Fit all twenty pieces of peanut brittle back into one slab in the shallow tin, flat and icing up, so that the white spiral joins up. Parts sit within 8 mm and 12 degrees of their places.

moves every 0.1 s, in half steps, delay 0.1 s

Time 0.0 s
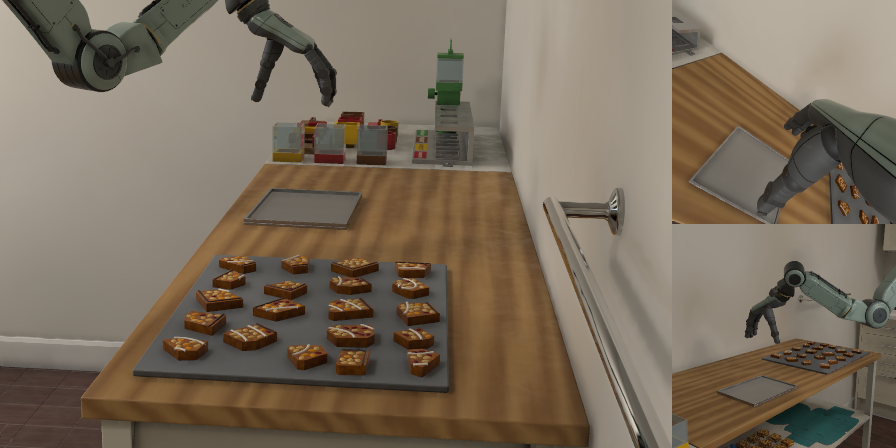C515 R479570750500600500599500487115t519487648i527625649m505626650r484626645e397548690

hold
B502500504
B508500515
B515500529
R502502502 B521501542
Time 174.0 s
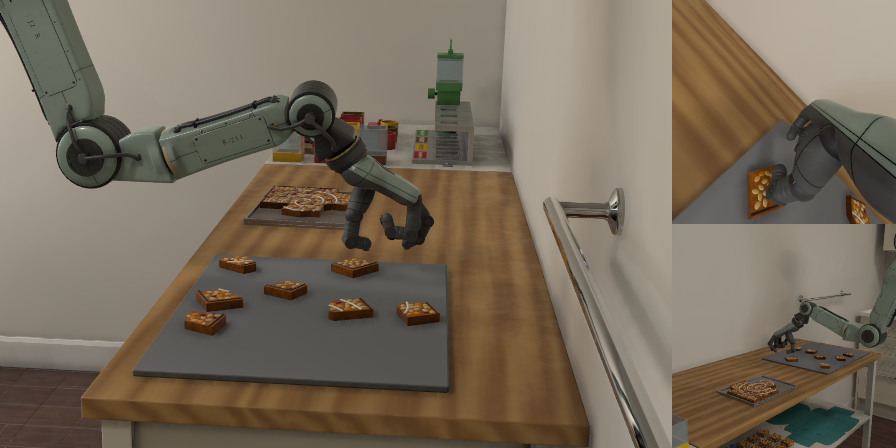C515 R521615641499600500598500518030t522523629i522590630m508553589r487549579e409577642

R519498381498496498500
R519500381498496500500
R519500383500494500500
R516500393500494500500
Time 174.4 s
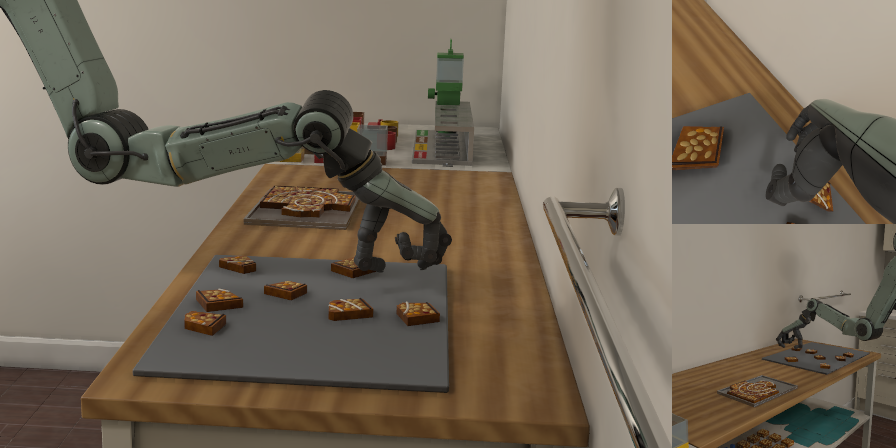C515 R526615614500600500598500522030t522523629i522590630m508553589r487549579e418572632

R514500409498496500500
R511502434
R506506457
R503506477
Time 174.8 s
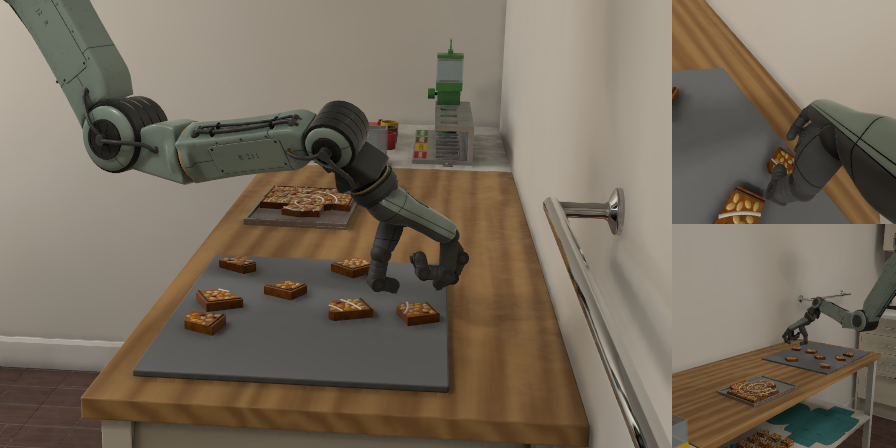C515 R529616593500600500597500525030t522523629i522590630m508553589r487549579e426565620

R501502492
R500500500500498500500
hold
hold
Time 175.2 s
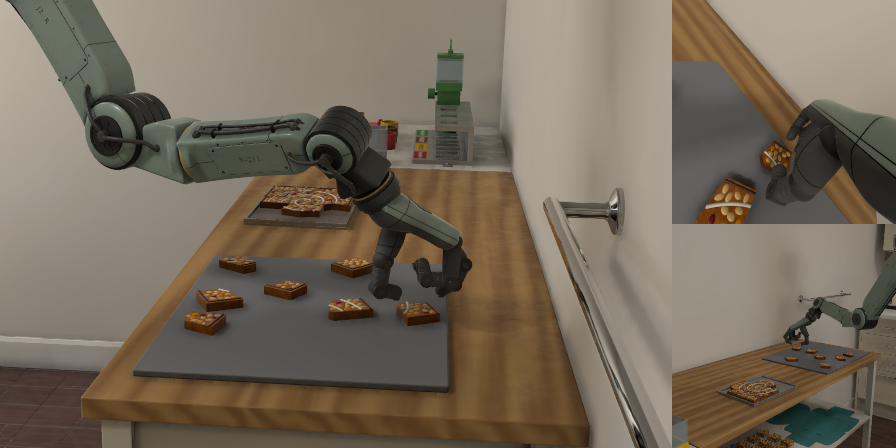C515 R529616591500600500597500526030t522523629i522590630m508553589r487549579e427564619

hold
R500508502
R500518502
R498520502
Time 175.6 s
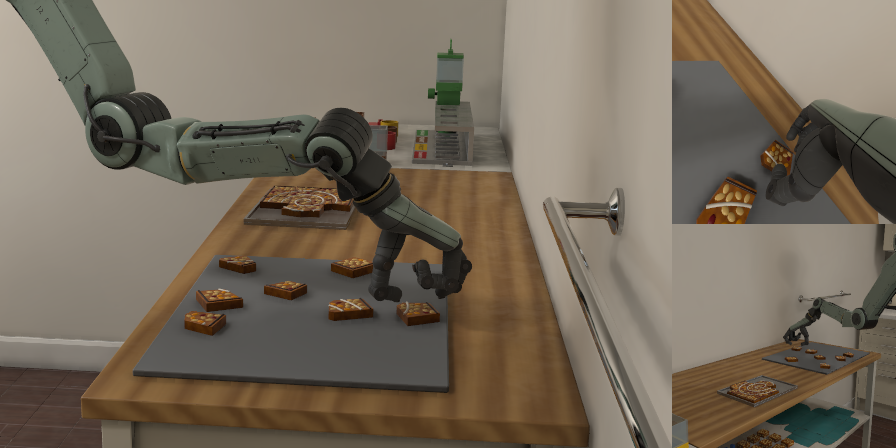C515 R529618591500600500597500526030t522523629i522590630m508553589r487549579e427564619

R498516500
R500510500
hold
hold
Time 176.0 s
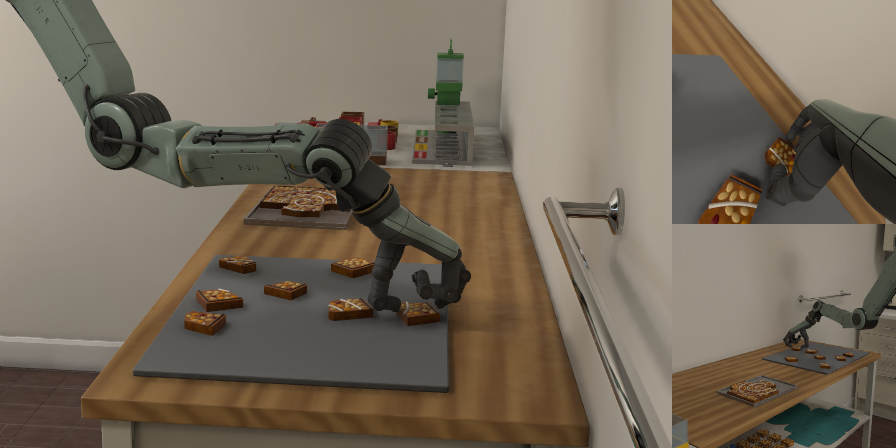C515 R529621591500600500597500526030t522523629i522590630m508553589r487549579e426565619

Rt500501500i500498500
Rt500505500i501495500
hold
Rt500504500i501495501
Rt500500499i500499500
Rt500502499i500497499m500500499r500500499
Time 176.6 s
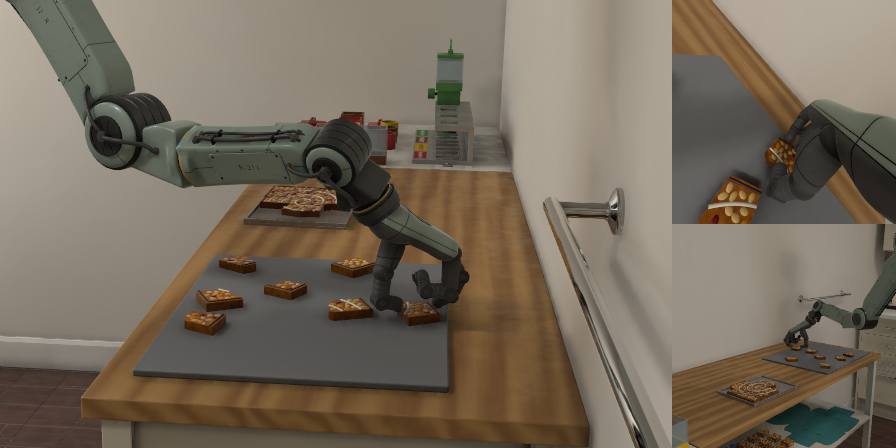C515 R529621591500600500597500526025t522525629i523587631m508553589r487549579e426565619

Rt500505498i500495498m500500496r500500496
Rt500506499
R500498500t500507498i501493498m500500496r500500496
R500492500m500500496r500500497
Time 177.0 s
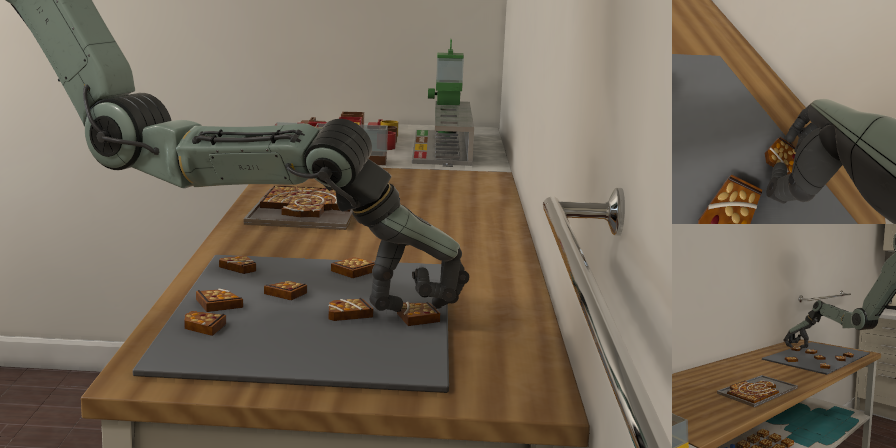C515 R529621591500600500597500526025t522525629i522586631m508553585r487549575e426565619

R500484502m500500496r500500497
R498474512m500500496r500500497
R493468527500502500500m500500496r500501497
R489474554500504500500
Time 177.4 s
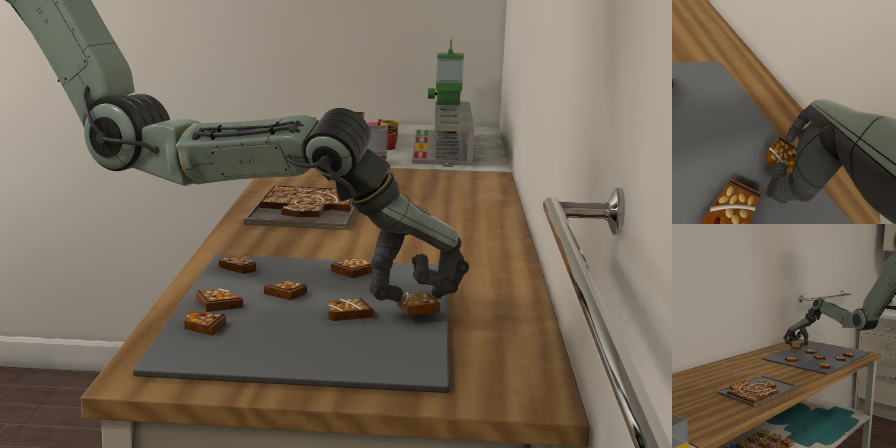C515 R529616594500600500597500526025t522525629i522586631m508553580r487549571e425566621

R485486583500506500500m500500497r500501497
R481496603500508500500
R479498616500510500500m500501498r500501498
R477500618500510500500
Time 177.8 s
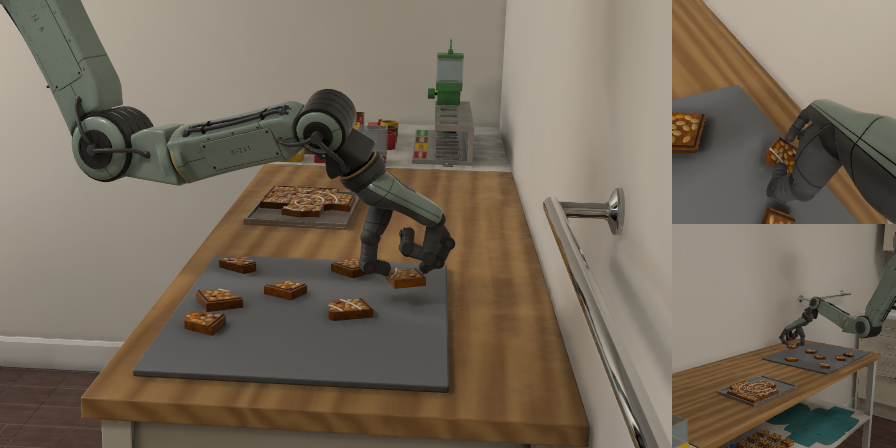C515 R525614612500600500598500520025t522525629i522586631m508553577r487550569e419571630

R477500618500508500500m500501499r499502499
R477500618500508502500
R477502618502508502500
R479502618502508500500
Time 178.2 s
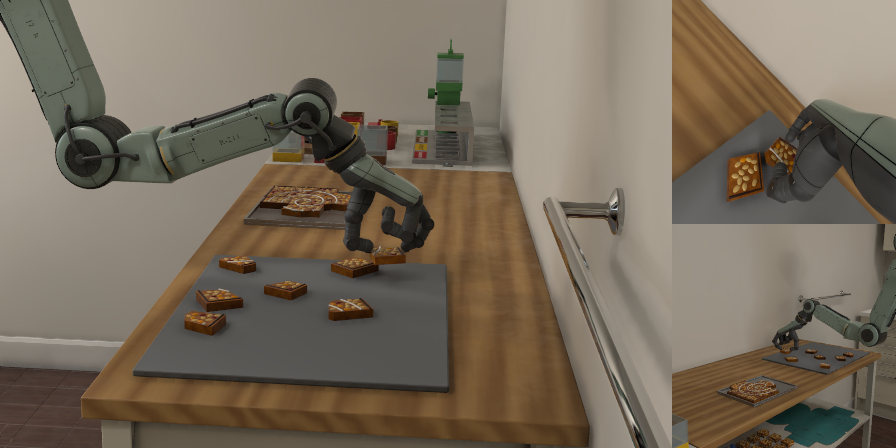C515 R520613638500600499599500513026t522525629i522586631m508554576r486552568e409577641

R479500618502510500500
R477498620500510500500
R477500618500508500500
R477500618502508500500
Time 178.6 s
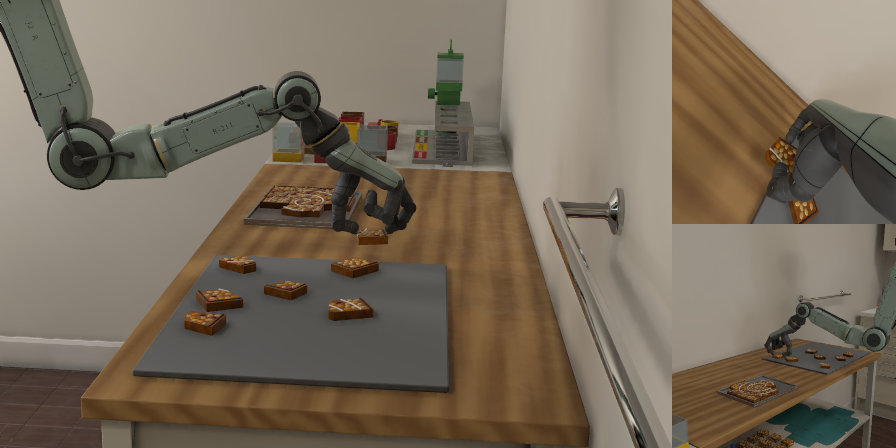C515 R515614665500600499600500506026t522525629i522586631m508554576r486552568e403579649

R477500618502508502500
R477500618500508502500
R479500618500510500500
R479500618502510500500
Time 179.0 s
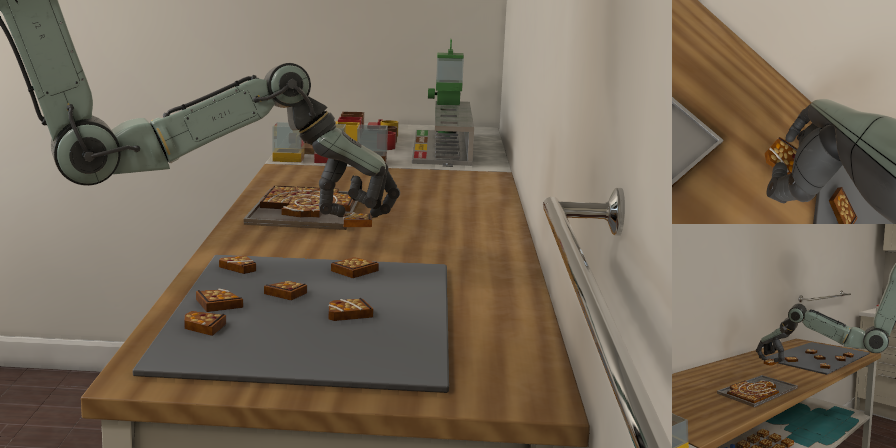C515 R509614691500600499600500499026t522525629i522586631m508554576r486552568e401579656

R477500620502508500500
R477500618502508500500
R479500614500508500500
R481502599500506502500
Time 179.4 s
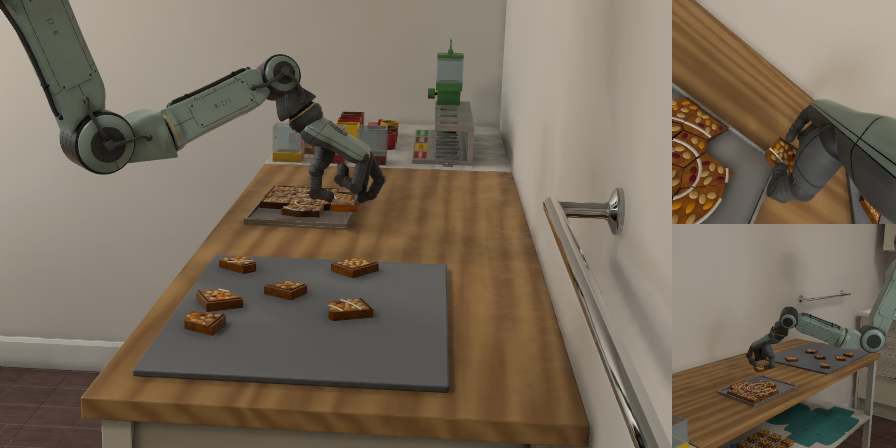C515 R504614717500600500600500492026t522525629i522586631m508554576r486552568e404577666

R484506579502506502500
R490510550502504500500
R495512527
R498510512
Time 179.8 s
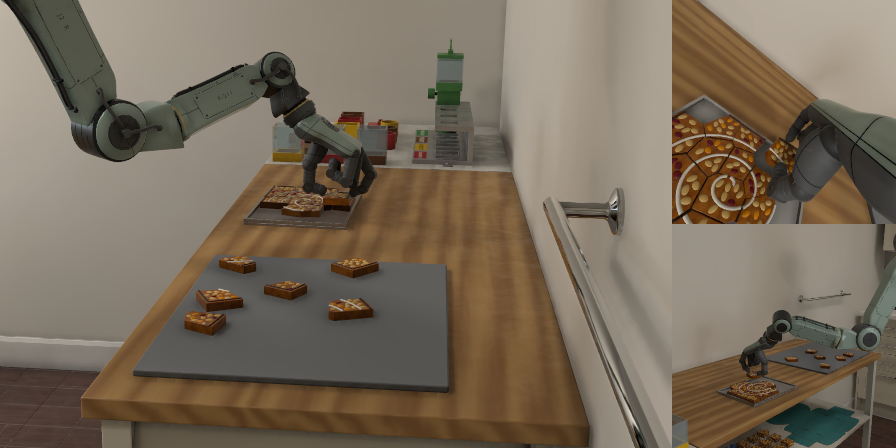C515 R501616732500600499599500488026t522525629i522586631m508554576r486552568e407574675

hold
hold
hold
hold
R500504500
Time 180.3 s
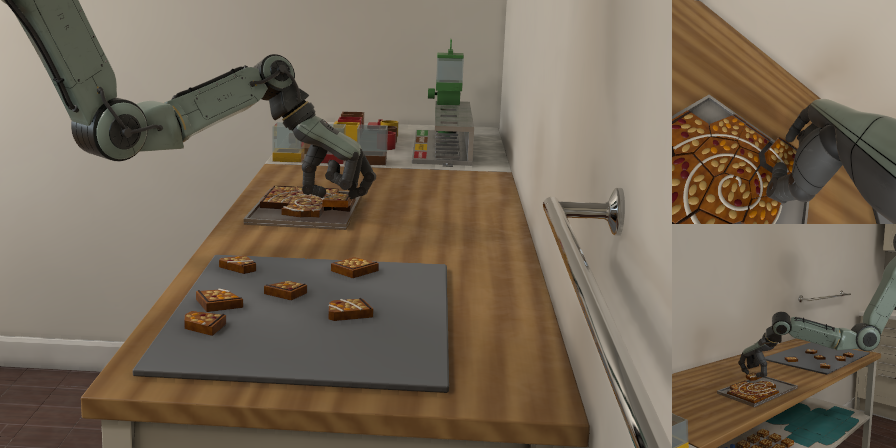C515 R501617733500600500599500488026t522525629i522586631m508554576r486552568e407574676

R500510502
R500510502
R498508500
R496508503
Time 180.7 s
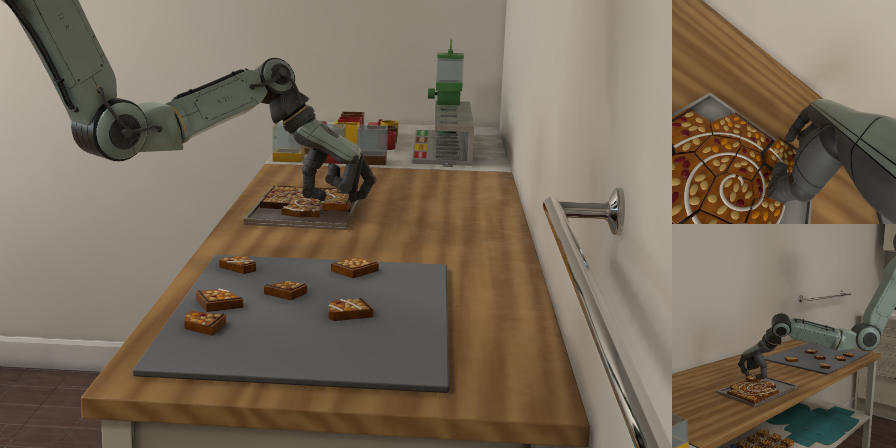C515 R501618733500600500599500488026t522525629i522586631m508554576r486552568e407574676

R495508505
R499508504
R501510504
R502508502
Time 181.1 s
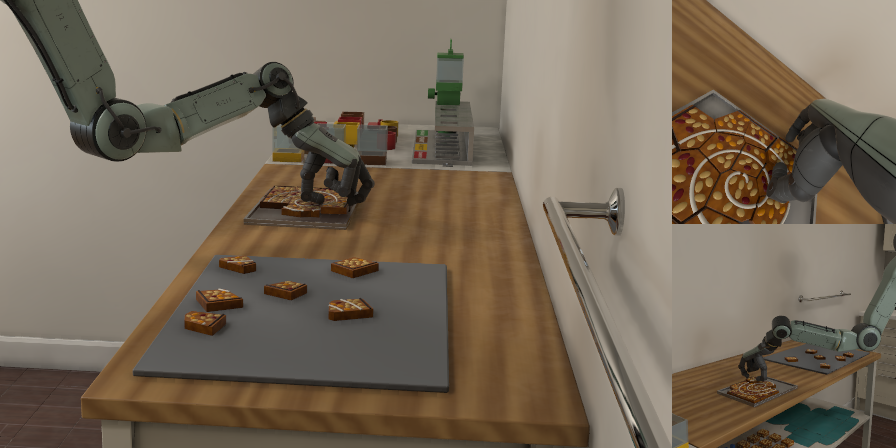C515 R500621734500600500599500488026t522525629i522586631m508554576r486552568e406574676

hold
hold
hold
Rt500503499i501496499
Rt501500500i500499500
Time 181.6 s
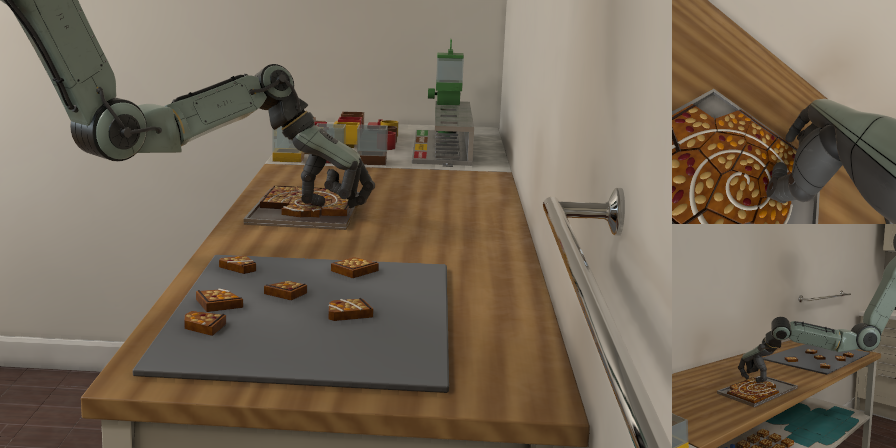C515 R500621734500600500599500488026t522525629i522586631m508554576r486552568e407574676

Rt500499500i500501500
hold
Rt499498500i499502500
Ri500502500m500499506r500498505
